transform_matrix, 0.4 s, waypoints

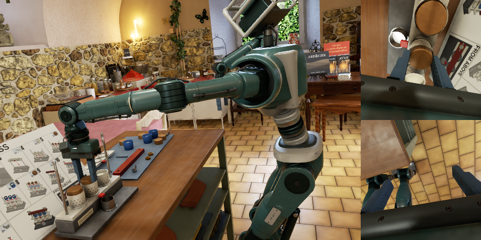R 349 -329 982, 0 0 -100, 0 -100 0, 110. L 500 582 979, 0 0 -100, 99 12 0, 39. Base. Camera -178 1201 1341, 45 -86 -25, -89 -43 -13
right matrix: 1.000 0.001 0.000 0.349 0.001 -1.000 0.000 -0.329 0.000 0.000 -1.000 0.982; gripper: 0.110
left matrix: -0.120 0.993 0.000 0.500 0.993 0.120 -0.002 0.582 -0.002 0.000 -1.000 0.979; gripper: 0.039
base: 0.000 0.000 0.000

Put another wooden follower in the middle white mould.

right matrix: 1.000 0.001 0.000 0.349 0.001 -1.000 0.000 -0.330 0.000 0.000 -1.000 0.982
left matrix: -0.121 0.993 0.002 0.500 0.993 0.121 0.010 0.582 0.010 0.003 -1.000 0.977; gripper: 0.051
